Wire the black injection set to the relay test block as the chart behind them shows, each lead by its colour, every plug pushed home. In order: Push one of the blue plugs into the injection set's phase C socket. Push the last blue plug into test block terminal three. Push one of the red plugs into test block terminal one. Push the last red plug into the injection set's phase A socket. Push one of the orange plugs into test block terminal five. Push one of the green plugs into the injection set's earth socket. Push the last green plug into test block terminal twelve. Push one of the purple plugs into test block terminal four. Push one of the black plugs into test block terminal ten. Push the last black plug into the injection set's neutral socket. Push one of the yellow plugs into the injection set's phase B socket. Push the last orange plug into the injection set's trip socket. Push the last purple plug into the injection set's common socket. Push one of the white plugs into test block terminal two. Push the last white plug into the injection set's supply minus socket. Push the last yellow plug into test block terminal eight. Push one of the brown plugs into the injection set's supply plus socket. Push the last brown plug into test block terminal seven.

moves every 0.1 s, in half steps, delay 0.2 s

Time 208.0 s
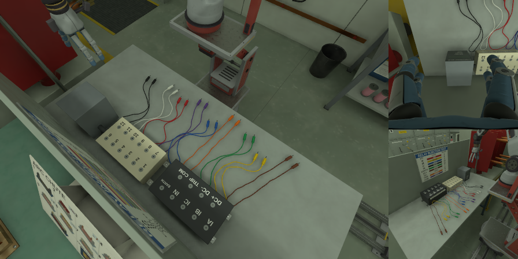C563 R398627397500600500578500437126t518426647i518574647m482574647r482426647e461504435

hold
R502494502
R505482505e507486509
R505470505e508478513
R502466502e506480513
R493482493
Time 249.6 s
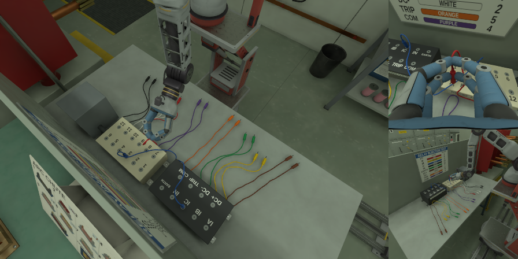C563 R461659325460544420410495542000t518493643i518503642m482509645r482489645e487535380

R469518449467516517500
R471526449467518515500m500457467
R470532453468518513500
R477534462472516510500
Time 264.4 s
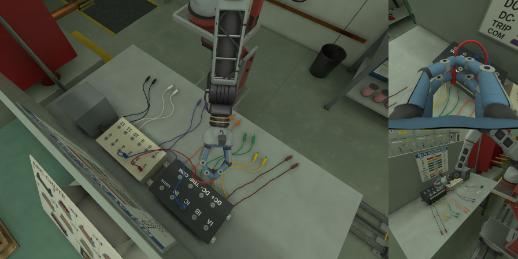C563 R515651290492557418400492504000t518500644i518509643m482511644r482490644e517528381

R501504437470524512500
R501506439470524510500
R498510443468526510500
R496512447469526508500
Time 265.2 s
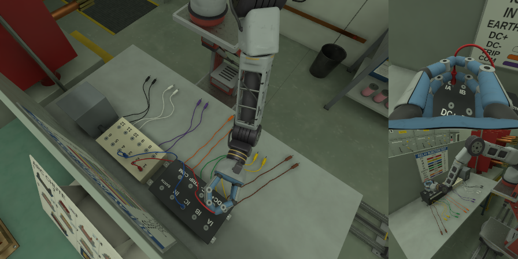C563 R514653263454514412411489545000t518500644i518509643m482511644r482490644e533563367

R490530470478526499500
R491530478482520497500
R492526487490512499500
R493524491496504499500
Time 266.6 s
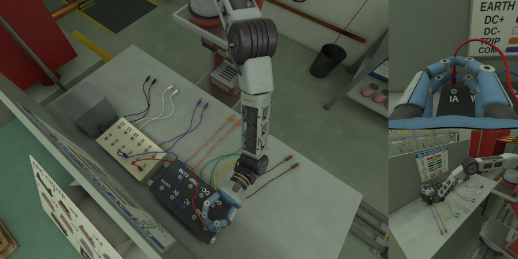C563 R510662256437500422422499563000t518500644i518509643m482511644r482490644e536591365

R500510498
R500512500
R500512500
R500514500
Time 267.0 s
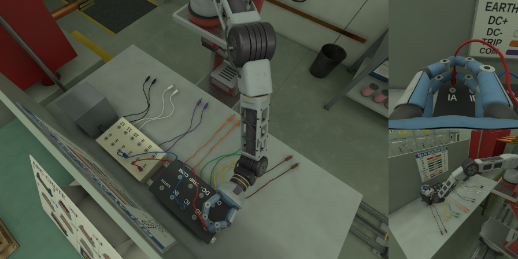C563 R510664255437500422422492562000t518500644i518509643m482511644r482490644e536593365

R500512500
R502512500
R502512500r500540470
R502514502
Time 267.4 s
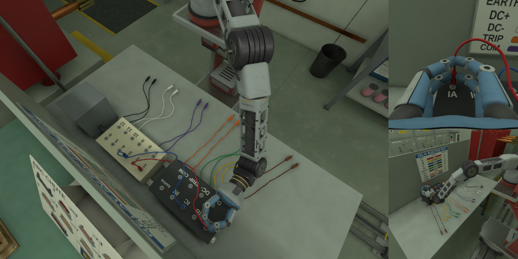C563 R510667255437500422422492562000t518500644i518509643m482511644r482490644e536597365

R500516502
R502518502
R500516502
R502520502
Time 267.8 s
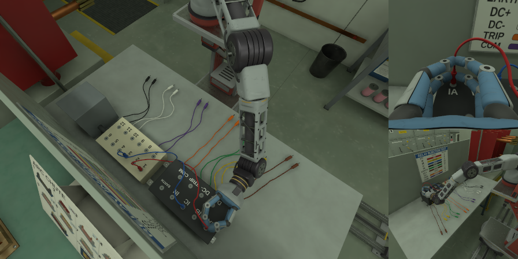C563 R511669255437499422422492562000t518500644i518509643m482511644r482490644e536599366

R500522502
hold
R499520504
hold
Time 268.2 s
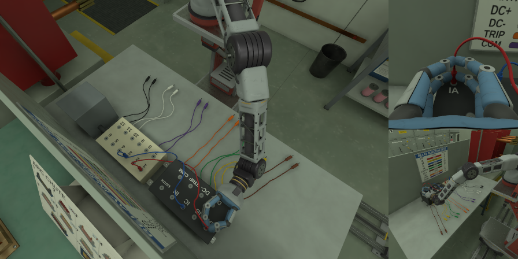C563 R511670255437499422422492563000t518500644i518509643m482511644r482491644e536601366

hold
R500510502t500526481i500463474m500461474r500538473
R500506502t500510492i500478488m500477488r500522487
R500504502t500485501i500504501m500502500r500496500
Rt500475503i500518504m500516503r500482503
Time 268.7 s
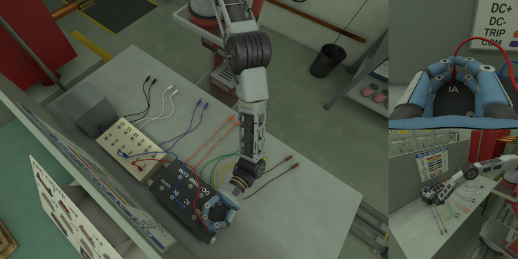C563 R511670255437499422422492562000t518500644i518509643m482511644r482491644e536601366

R502502502t500473502i500522504m500518502r500481502
R505498505t500484501i500516503m500516502r500484502
R517494521500498500500t500495500m500506500r500494500
R529492537500494498500m500501500r500499500
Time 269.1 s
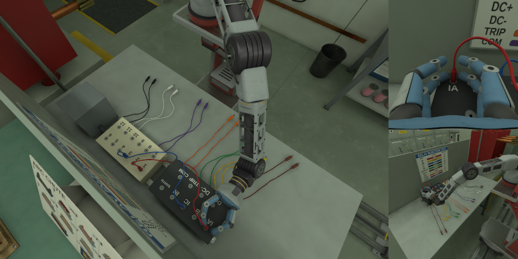C563 R511670255437500422422492562035t518473646i518524646m482525646r482475646e537599366

R539484552505484497500m500499500
R542480561509476493500t500501500
R537476562514470490500
R530478555518470486500
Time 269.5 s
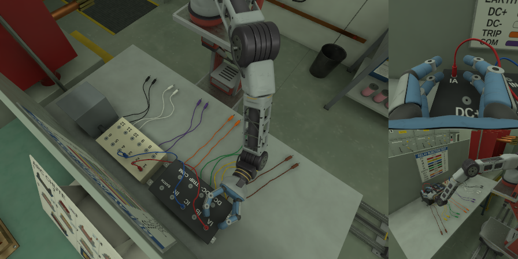C563 R516669262442501419419492558040t518472646i518528647m482529646r482472646e540590366

R523478552521472483500
R521480550521474481500
R517482549523476479500
R513484546524478477500
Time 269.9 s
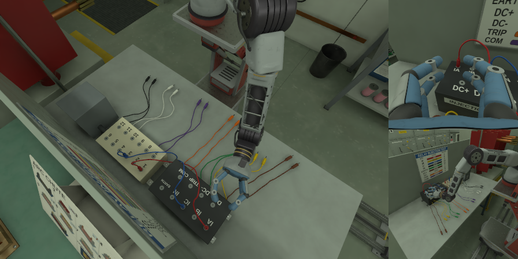C563 R524664276463518409407495536039t518472646i518528647m482528646r482472646e538563369

R511484548524480475500
R511488548526482475500
R511490548526484474500
R509492546526486472500
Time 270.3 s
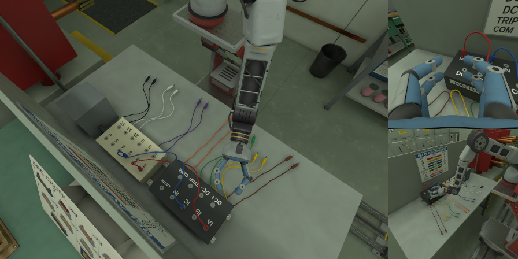C563 R527662284480535409403504523039t518472646i518528647m482528646r482472646e534550372

R507494546526490472500
R507494546526492472500
R507496548528494472500
R507498550530498474500
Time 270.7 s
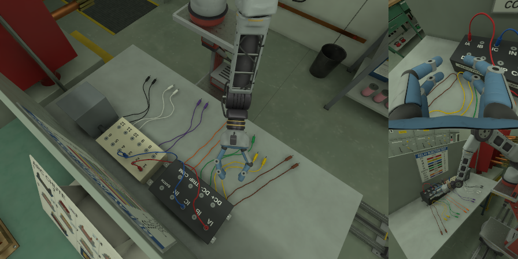C563 R530660296499556417404521516039t518472646i518528647m482528646r482472646e526534378

R510500558531504480500
R512502567535510485500
R514506571536514487500
R512510572536514489500
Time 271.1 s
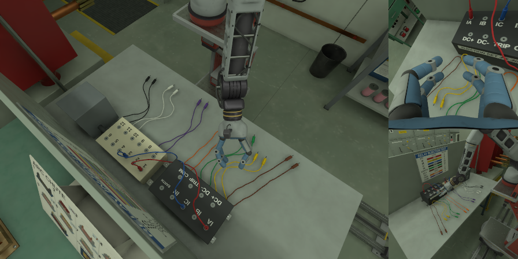C563 R532661306508569428408532521039t518472646i518528647m482528646r482472646e523528382

R511514576536516491500
R510516580535516493500
R512522583535516493500
R512528585535516495500
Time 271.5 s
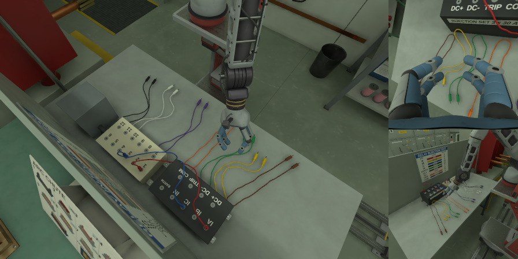C563 R535663324507586450414531541039t518472646i518528647m482528646r482472646e526520389

R512534587537518497500
R511540589536518499500
R512546587535516499500
R510552584532514501500
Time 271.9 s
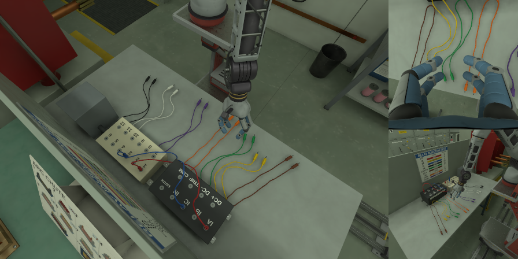C563 R537669343505596472421521558039t518472646i518528647m482528646r482472646e529520389

R508560582530514502500
R509570578528514504500
R507570562519508505500
R504564541510502503500
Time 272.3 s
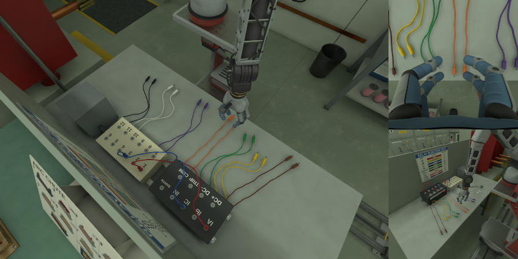C563 R538679359503600491427508568039t518472646i518528647m482528646r482472646e532525386

R503550523
R501534508
R500518502
hold
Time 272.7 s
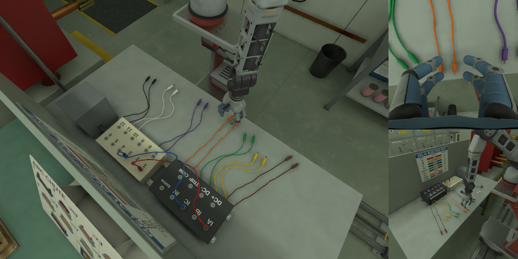C563 R539692369500600500430500571039t518472646i518528647m482528646r482472646e537536380

hold
R500500498
hold
hold
R500508500i500498500
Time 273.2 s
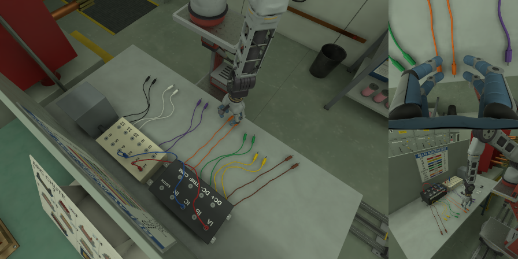C563 R539695369500600500430500571039t518472646i518528647m482528646r482472646e537538379

R500518500t500504500i500495500m500496500r500504500
R500524500t500505500i500494500
R500526500i500494500m500496500r500505500
R500526500t500504500i500495500m500496500r500504500
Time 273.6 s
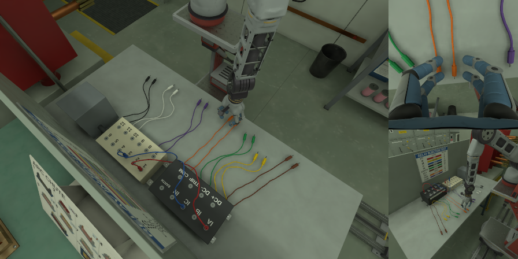C563 R539698369500600500430500571032t518476646i518524647m482526646r482474646e538541377

R498526500t500504500i500497500m500496500r500504500
R498522500m500496500r500504500
R500520500t500506498i500489496m500490497r500510497
R502520500t500501500i500500499m500500501r500501500
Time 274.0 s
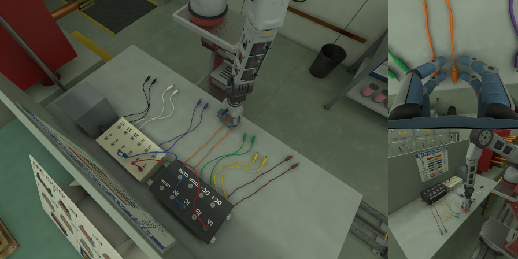C563 R539703369500600500430500571023t518480646i518519647m482521646r482479646e538546375

R502524500t500502499i500496499m500497499r500503499
R498522502t500505499i500493498m500493498r500507498
Rt500509498i500487496m500487496r500513496
R499522504502502500500t500512496i500484494m500484494r500516494
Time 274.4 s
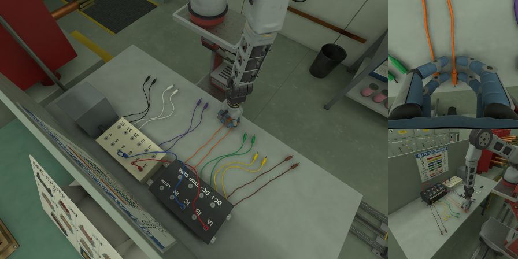C563 R539704369500600499429500571015t518484644i518514644m482516644r482484644e538546374

Rt500507499i500491497m500489497r500511497
R499518506t500501501i500499500m500494500r500506500
Rt500494504i500509504m500504504r500496504
Rt500493504i500510504m500506504r500494504
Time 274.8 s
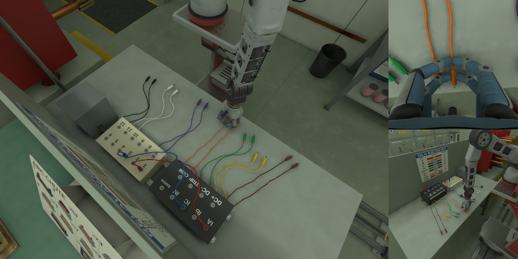C563 R539704369500600499430501571000t518490643i518506642m482512643r482488643e538547374

hold
Rt500496502i500504502m500503502r500497502
Rt500506498i500490496m500489496r500511496
Rt500517492i500474486m500473487r500527486
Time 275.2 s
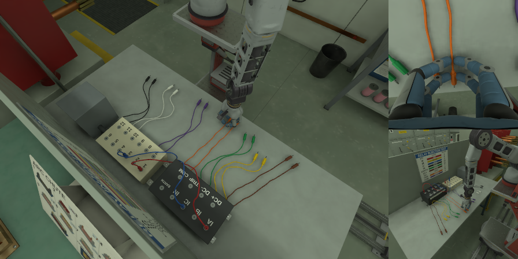C563 R539704369500600500430501571004t518490644i518509644m482512643r482488644e538547374

Rt500527483i500462472m500460473r500540472
Rt500526484m500460473r500540473
R497510506
R495498505m500461474
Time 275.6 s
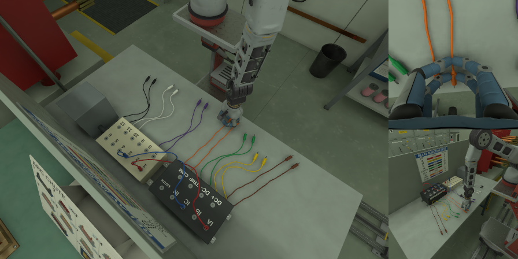C563 R539704369500600500430501571000t518492642i518504642m482511642r482489642e538547374

R491478505500502500500r500540473
R486456502500504500500i500467474m500461472
R466434499498508500500i500466474m500460472r500540472
R445422500496512499500r500540471
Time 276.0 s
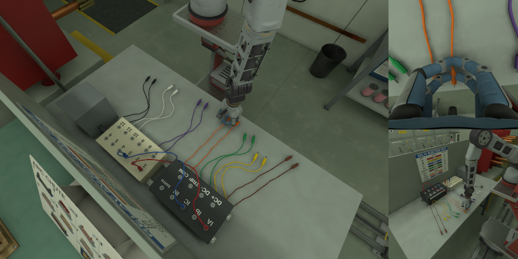C563 R537700369500600500431500572000t518495642i518504642m482511643r482490643e536543376

R427420499490512499500t500524485i500465473
R419428498482510499500m500460471
R410438497478510501500
R406444496475510502500r500541471
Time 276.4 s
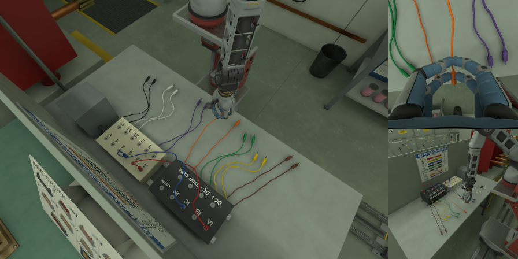C563 R524684369501600492437507577000t518495642i518504642m482510644r482490644e523527382

R404450494473510504500t500525484m500459471
R402456492471508506500
R400460489470508510500i500464472r500541470
R398464489470508512500m500459470
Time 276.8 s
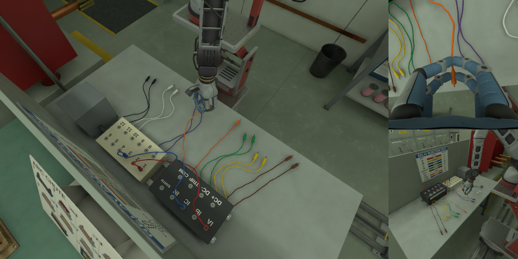C563 R507674367499597476442519579000t518495642i518504643m482510644r482490644e510520388

R401468487469506516500r500542469
R399472483471506518500
R402474482471504522500
R400478479470504524500
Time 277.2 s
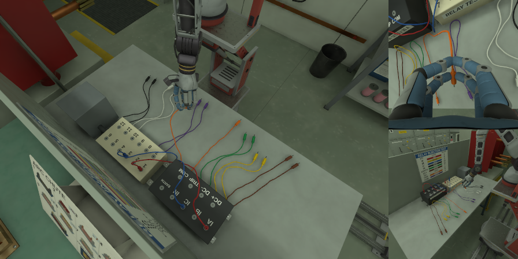C563 R483666363488588454443532576000t518495642i518504643m482510644r482490644e491516394

R404482478472502528500
R408486476474502528500
R413488475475500531500
R415492473477500531500
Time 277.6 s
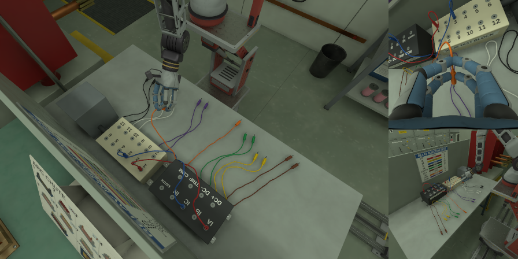C563 R465662359474575440439536571000t518495642i518504643m482510644r482490644e482519394

R421496472479500533500
R425498471481502534500
R429500471483502534500
R434502470483500536500
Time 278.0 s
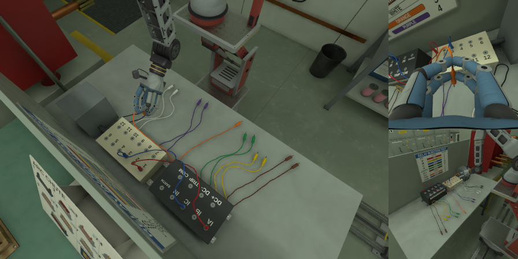C563 R447660353460558429431532565000t518495642i518504643m482510644r482490644e471528392

R436508468483500536500
R438510467485502536500
R440514467485504534500
R444516466485502534500
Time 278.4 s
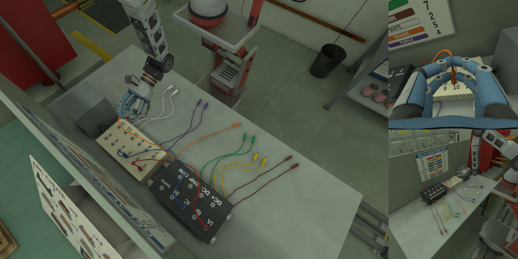C563 R431660345446534423424520562000t518495642i518504643m482510644r482490644e461544387

R449524464485502536500
R453530465487504536500
R464534468489504531500
R473532476490502525500
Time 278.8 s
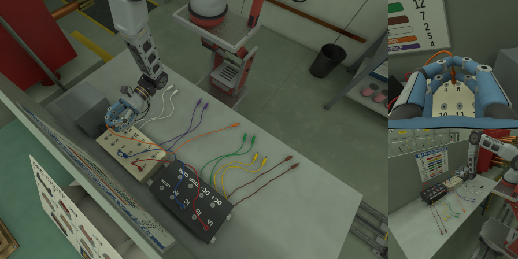C563 R421664338440514422422508562000t518495642i518504643m482510644r482490644e457557383

R482530483494502515500
R490528488
R495520493
R497514495500500500500
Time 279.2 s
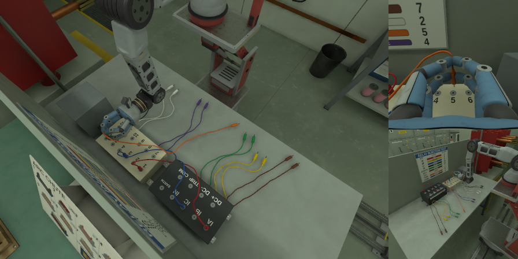C563 R416670333437500422422500563000t518495642i518504643m482510644r482490644e455575380

hold
Ri500463471
hold
hold
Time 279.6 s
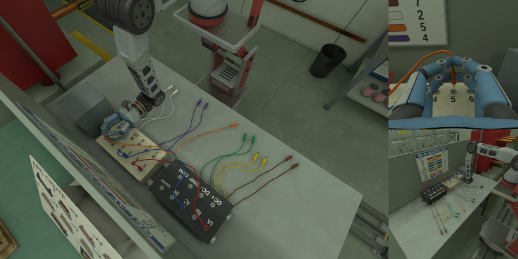C563 R415672333437500422422500563000t518495642i518504643m482510644r482490644e455577380

R502502500498500500500
R502506500497500495500
R502510500495500495500
R502510500
R502512500
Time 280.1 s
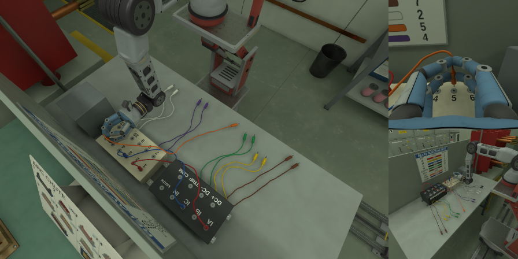C563 R416673333437500422422503563000t518495642i518504643m482510644r482490644e455578380

R500512500
R500514500
R500512500
R500512500
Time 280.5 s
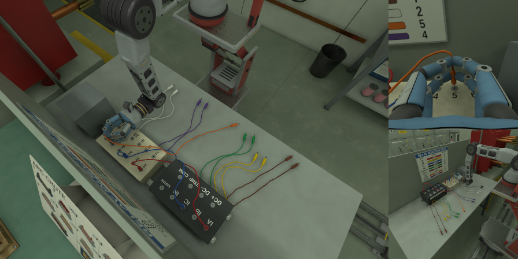C563 R416676333437499422422503563000t518495642i518504643m482510644r482490644e455581380

R498512500
R500512500
R500514500
R502518500502500498500
